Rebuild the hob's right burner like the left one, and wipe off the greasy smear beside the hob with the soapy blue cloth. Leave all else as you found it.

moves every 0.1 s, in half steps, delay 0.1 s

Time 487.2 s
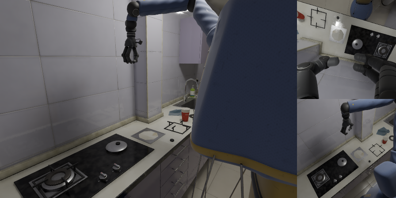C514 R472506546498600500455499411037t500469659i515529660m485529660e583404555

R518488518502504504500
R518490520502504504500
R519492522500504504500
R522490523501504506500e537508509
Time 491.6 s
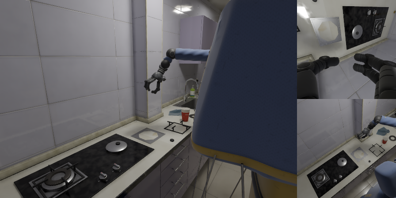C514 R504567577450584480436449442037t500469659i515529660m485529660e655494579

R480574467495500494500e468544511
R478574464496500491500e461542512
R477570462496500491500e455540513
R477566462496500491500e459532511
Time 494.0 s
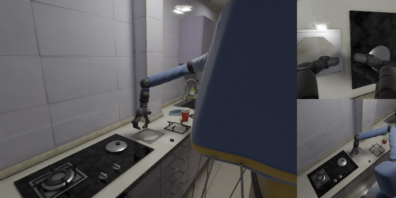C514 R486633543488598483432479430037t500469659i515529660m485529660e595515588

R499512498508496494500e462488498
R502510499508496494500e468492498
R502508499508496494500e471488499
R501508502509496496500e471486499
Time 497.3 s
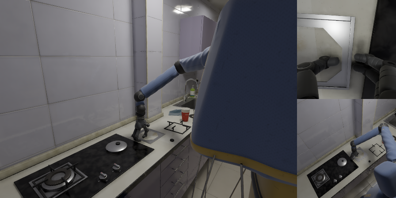C514 R486659548500600500437500422035t500470658i515528660m485528660e570514584

Rt500503500i500496500m500496500
Ri500496500m500496500
Rt500503500i500496500m500496500
Rt500503501i500496501m500496501
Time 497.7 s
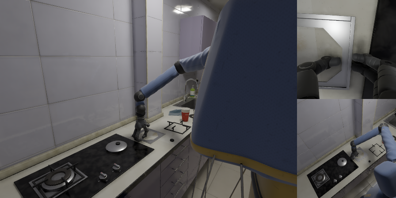C514 R487659548500600500437500422025t500475658i515523659m485523660e570514584

Rt500504501i500496501m500496501
Rt500500501i500495500m500495500
R501500497t500502499i500498499m500498499
Rt500509495i500493496m500493496
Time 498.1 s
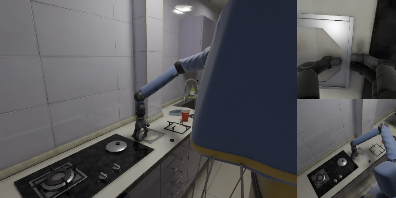C514 R486659548500600500437500422020t500476659i515519661m485519661e570514584

Rt500516491i500489493m500489493
Rt500517490i500488493m500488493
Rt500518490i500486494m500486494
hold
Rt500518490
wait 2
R503494496496498502500
R503486496494498505500
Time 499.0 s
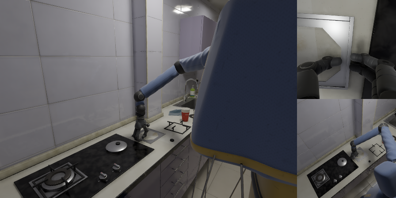C514 R486659548500600500437500422019t500477659i515518660m485518660e570514584

R502478499493500508500
R502474499491500509500
R504470500487500510500
R505462502484500512500
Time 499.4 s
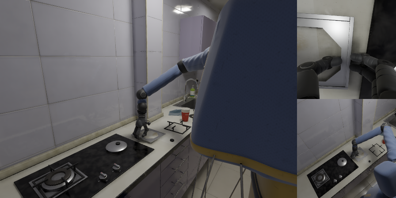C514 R487655548495600494438492422019t500477659i515518660m485518660e576512586

R511450508479500517500
R512442512475500521500
R515436517471500523500
R518436520469500524500
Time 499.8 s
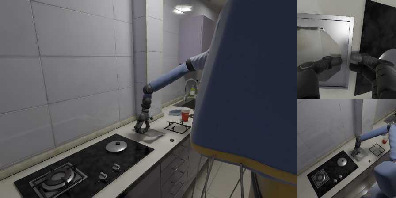C514 R488644550482596478440472425019t500477659i515518660m485518660e594509588

R519434522469500524500e601482498
R523432525470500525500e593482496
R524418526471500523500
R519408522473500522500
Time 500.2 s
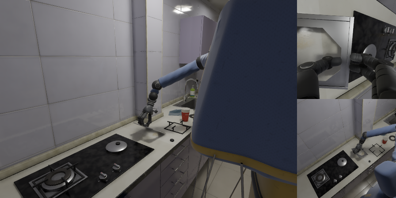C514 R492630555466584458447446434019t500477660i515518660m485518660e616505588

R495408498479500517500t500519487
R467418472485500511500
R439440447
R424462434496498502500t500520486i500489495m500489495e441504510
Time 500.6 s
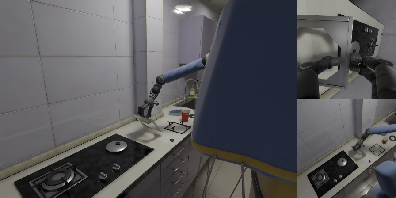C514 R488612553457574447454432443018t500476661i515517659m485517659e627502587

R418476426e426506511
R419482428e426508507
R421488427e420508505
R423494426
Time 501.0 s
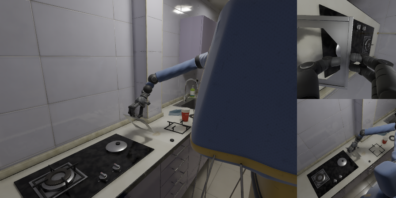C514 R471608538458573446455432443018t500476661i515517659m485517660e612503589

R420494425
R418494426
R418496426e412512493
R421496427e409508490
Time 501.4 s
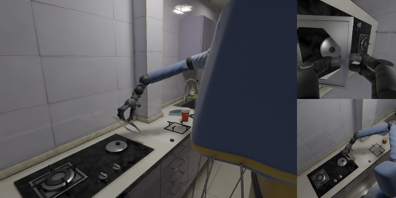C514 R455607524458573446455432443018t500476661i515517659m485517660e593507588

R424494430
R434498436t500521485
R456514459
R482528480
